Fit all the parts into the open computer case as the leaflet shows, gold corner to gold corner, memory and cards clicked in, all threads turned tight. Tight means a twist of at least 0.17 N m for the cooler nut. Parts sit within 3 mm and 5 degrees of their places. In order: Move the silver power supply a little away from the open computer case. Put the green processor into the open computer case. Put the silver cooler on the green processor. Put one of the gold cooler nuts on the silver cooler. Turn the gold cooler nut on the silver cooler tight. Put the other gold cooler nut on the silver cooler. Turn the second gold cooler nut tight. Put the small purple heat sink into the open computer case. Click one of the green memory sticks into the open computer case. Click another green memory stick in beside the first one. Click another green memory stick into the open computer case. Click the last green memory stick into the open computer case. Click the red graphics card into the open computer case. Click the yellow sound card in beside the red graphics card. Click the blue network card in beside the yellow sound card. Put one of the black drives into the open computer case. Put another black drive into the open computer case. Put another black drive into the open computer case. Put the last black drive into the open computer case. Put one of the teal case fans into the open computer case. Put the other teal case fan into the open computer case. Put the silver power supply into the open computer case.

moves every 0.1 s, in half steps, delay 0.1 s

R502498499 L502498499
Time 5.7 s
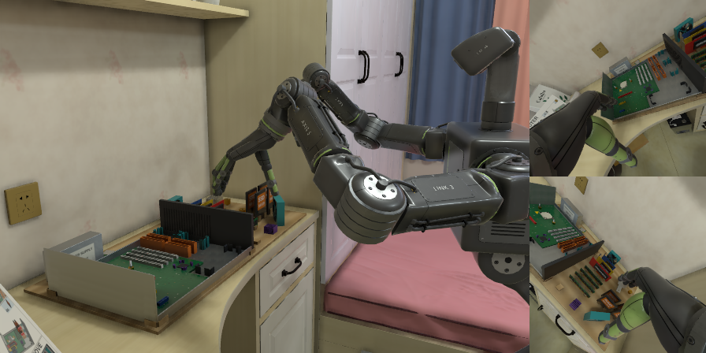C515 R513566593501600500402501519096t515488623i521606624m504606625r487607622l472604602e588562621 L492570484500600500598500480096t515512623i521394624m504394625r487393622l472396602e542559418

L512496484
L528492464
L545486438
L560482415
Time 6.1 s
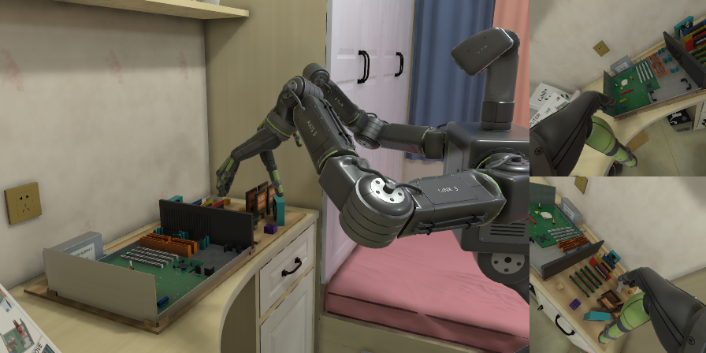C515 R513566594501600500402501519096t515488623i521606624m504606625r487607622l472604602e588562621 L498569477500600500598500480096t515512623i521394624m504394625r487393622l472396602e545560411

L572480400502500499500
L578480394
L579480391
L579478391
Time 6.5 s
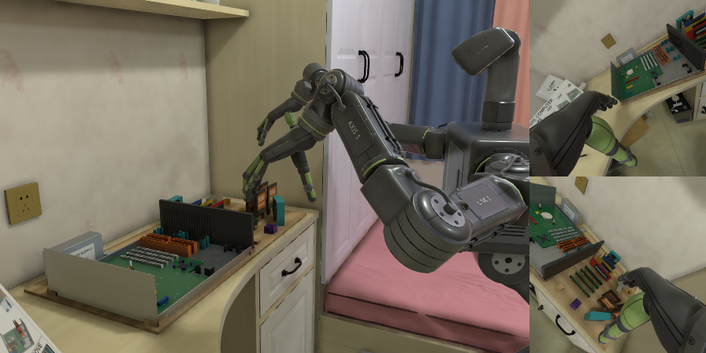C515 R513566593501600500402501519096t515488623i521606624m504606625r487607622l472604602e588562621 L512566457499600500598501481096t515512623i521394624m504394625r487393622l472396602e556560396

L579478391
L577478392502500499500
L574480399
L568482409
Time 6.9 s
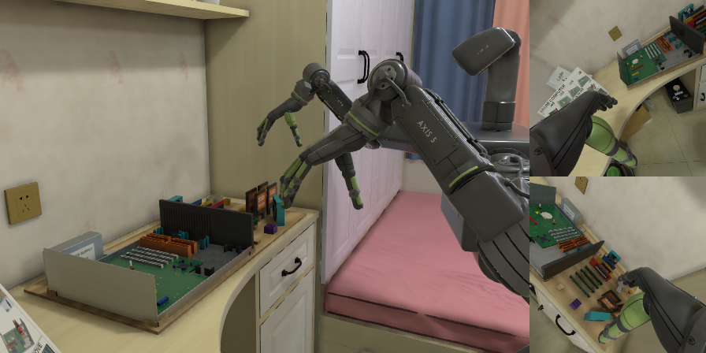C515 R513566593501600500402501519096t515488623i521606624m504606625r487607622l472604602e588562621 L529561433499600501598501481096t515512623i521394624m504394625r487393622l472396602e580560378

L559484421
L548484431e593496482
L540486445e567500492
L533490456
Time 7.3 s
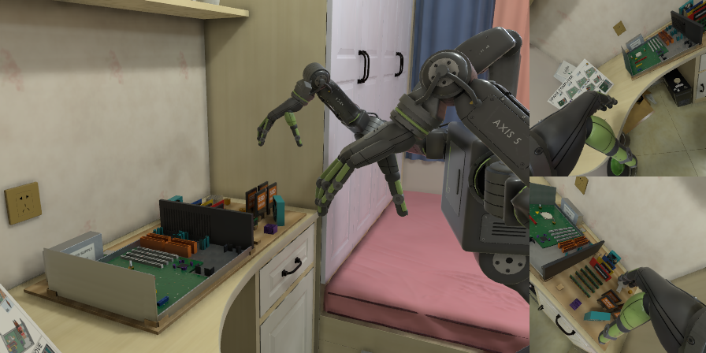C515 R513566593501600500402501519096t515488623i521606624m504606625r487607622l472604602e588562621 L541558416500600500598500480096t515512623i521394624m504394625r487393622l472396602e606557371

L523494468
L514494480
L508496491
hold
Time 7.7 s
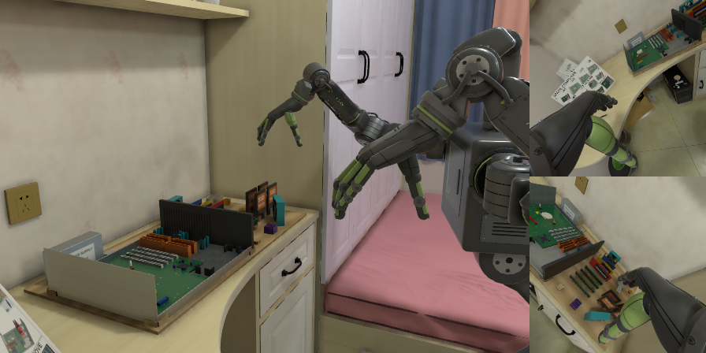C515 R513565593501600500402501519096t515488623i521606624m504606625r487607622l472604602e588562621 L545557410500600500598500480096t515512623i521394624m504394625r487393622l472396602e615558371

hold
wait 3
L501496502
hold
hold
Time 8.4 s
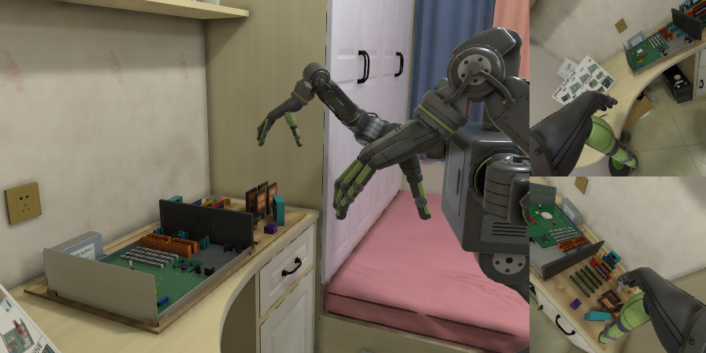C515 R513566593501600500402501519096t515488623i521606624m504606625r487607622l472604602e588562621 L545557410500600500598500480096t515512623i521394624m504394625r487393622l472396602e615558371

hold
E509497
E533489
E566478
E598468
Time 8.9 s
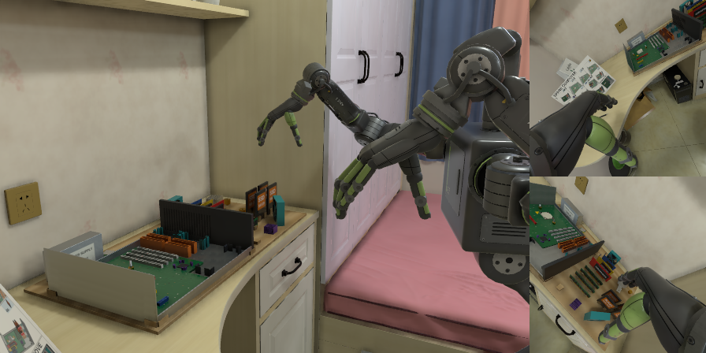C515 R513566593501600500402501519096t515488623i521606624m504606625r487607622l472604602e588562621 L545557410500600500598500480096t515512623i521394624m504394625r487393622l472396602e615558371

E622460
E633456
E630457
E611463
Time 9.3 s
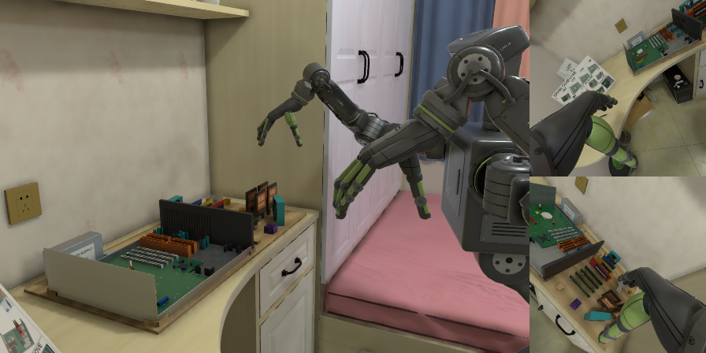C515 R513566593501600500402501519096t515488623i521606624m504606625r487607622l472604602e588562621 L545557410500600500598500480096t515512623i521394624m504394625r487393622l472396602e615558371

L502498502 E580474
hold
hold
hold
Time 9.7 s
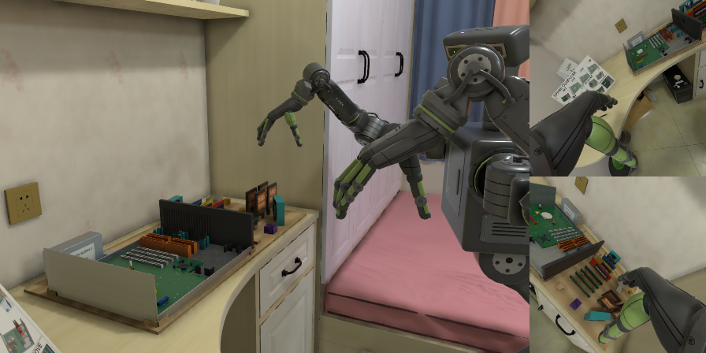C515 R513566593501600500402501519096t515488623i521606624m504606625r487607622l472604602e588562621 L545557410500600500598500480096t515512623i521394624m504394625r487393622l472396602e615558371

hold
hold
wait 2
R502496501 L502496501
R502488501e500490500 L502488501e500492500
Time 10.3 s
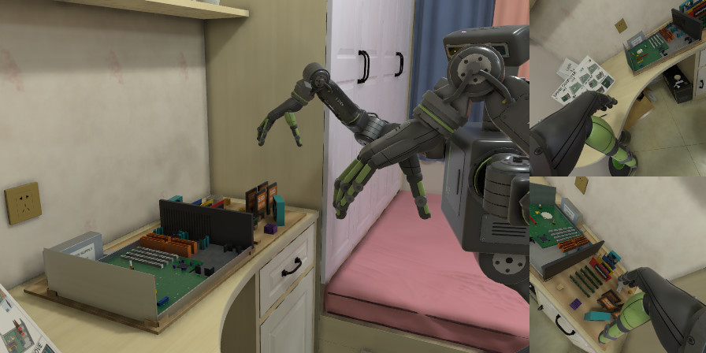C515 R513565593501600500402501519096t515488623i521606624m504606625r487607622l472604602e588562621 L545557410500600500598500480096t515512623i521394624m504394625r487393622l472396602e615558371

R502478501e500478500 L501476503e500478500
R501466503e500468500 L501464503e498468499
R501456503e498458499 L501454503e496462500
R502456501e498460499 L502454501e494464499
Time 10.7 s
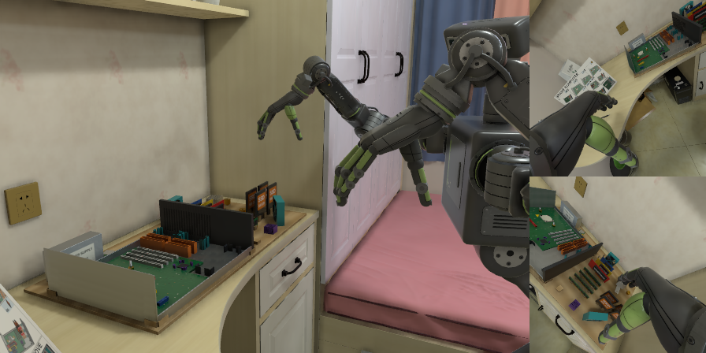C515 R513558593501600500402501519096t515488623i521606624m504606625r487607622l472604602e588555621 L545550410500600500598500480096t515512623i521394624m504394625r487393622l472396602e614551371

R502456501e498462499 L502458501e494466499
R500458500e500460500 L499458502e498462499
R501460503e502458501 L501458503e504458500
R501462503e502464501 L502462501e503462499
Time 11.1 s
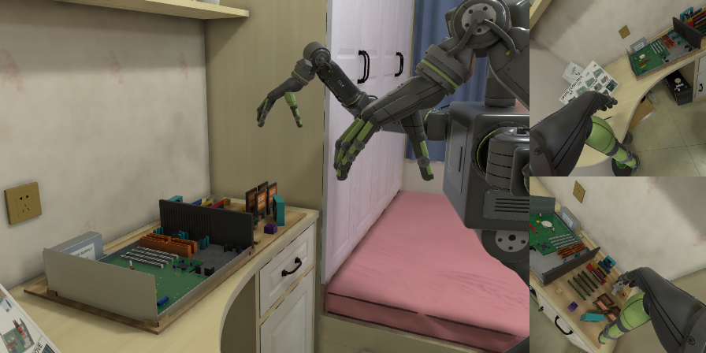C515 R513550593501600500402501519096t515488623i521606624m504606625r487607622l472604602e587549621 L545542410500600500598500480096t515512623i521394624m504394625r487393622l472396602e613545371

R504456502e498460499 L502458501e498462499
R502456501e500458500 L501454503e500456500
R502456501e500456500 L502454501e503458499
R502458501e500460500 L504456502e500460500
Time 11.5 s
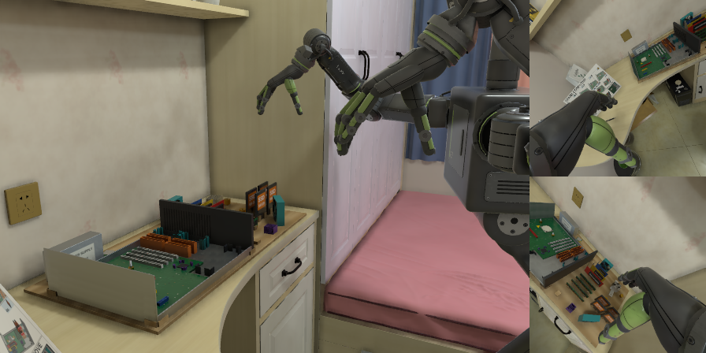C515 R513541593501600500402501519096t515488623i521606624m504606625r487607622l472604602e587539621 L545533410500600500598500480096t515512623i521394624m504394625r487393622l472396602e613536371

R504460502e500462500 L504460502e503462499
R504460502e502460501 L502460501e504460500
R501462503e502462501 L502460501e504460500
R502462501e500464500 L504462502e500466500
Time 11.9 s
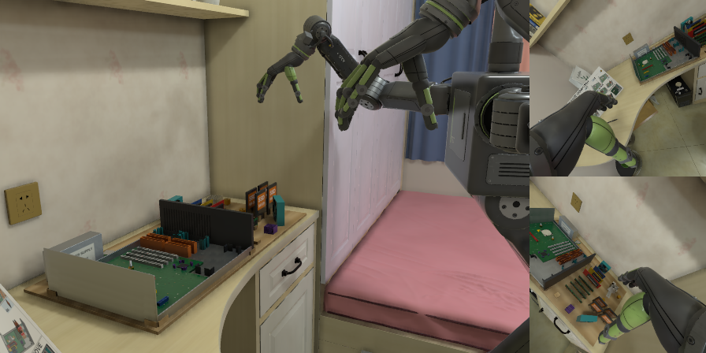C515 R513532593501600500402501519096t515488623i521606624m504606625r487607622l472604602e588530621 L545524410500600500598500480096t515512623i521394624m504394625r487393622l472396602e613527371

R502466501e500468500 L504466502e500470500
R504474502e502474501 L504474502e507472499
Re503484503 L504486502e513476500
hold
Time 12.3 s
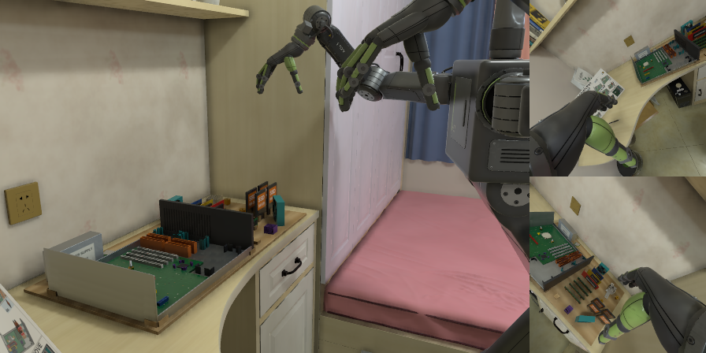C515 R513526593501600500402501519096t515488623i521606624m504606625r487607622l472604602e588523621 L545518410500600500598500480096t515512623i521394624m504394625r487393622l472396602e614518371

hold
hold
hold
L502496501
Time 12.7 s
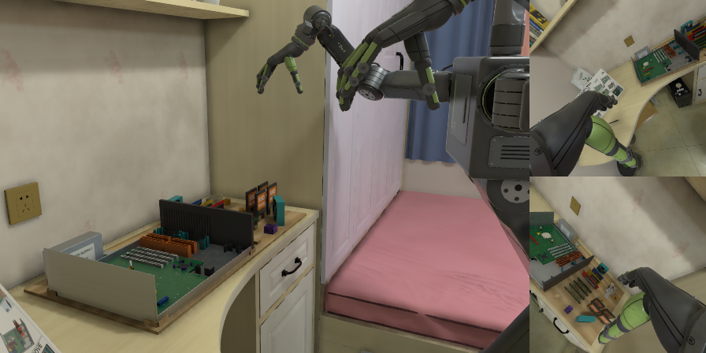C515 R513526593501600500402501519096t515488623i521606624m504606625r487607622l472604602e588523621 L545518410500600500598500480096t515512623i521394624m504394625r487393622l472396602e615518371

R503498499
R500498496497500501500
R499502488492498503500
R499506482485498504500e506504505
R499508473480498504500e508502506
